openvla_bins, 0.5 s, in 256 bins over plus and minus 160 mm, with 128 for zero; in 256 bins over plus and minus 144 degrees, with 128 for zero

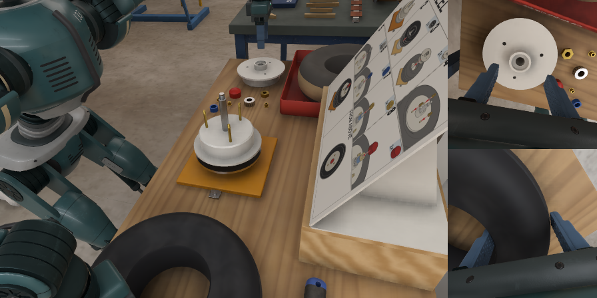R -158 263 432, 11 76 64, -73 50 -46, 77. L 121 -340 979, 10 76 65, -23 65 -72, 66. Base. Camera 529, -10 -75 -65

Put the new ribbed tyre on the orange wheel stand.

128 128 128 128 128 128 156 125 132 134 128 130 130 153 128 128 128
